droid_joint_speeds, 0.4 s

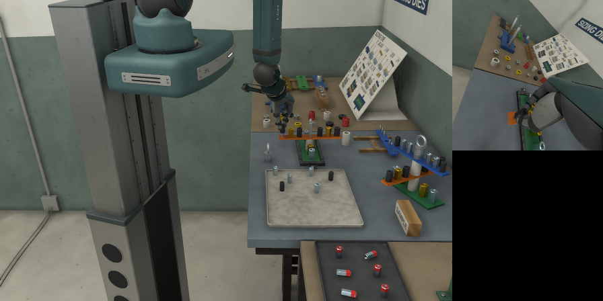R joints -71 67 115 -39 0, 199 446 103, 0 0 -100, 33 94 0, 6, tips 16 31 124, 16 58 125, 7 45 63. Torso joints 932. Base. Camera 507 -787 662, -34 82 -46, 93 36 -4

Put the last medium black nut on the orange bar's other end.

[-0.01, 0.09, -0.07, -0.02, 0.01, 1.00, 0.000, 0.000, 0.000, 0.000, 0.000, 0.000, 0.000, 0.000, 0.000, 0.000, 0.000, 0.000, 0.000]
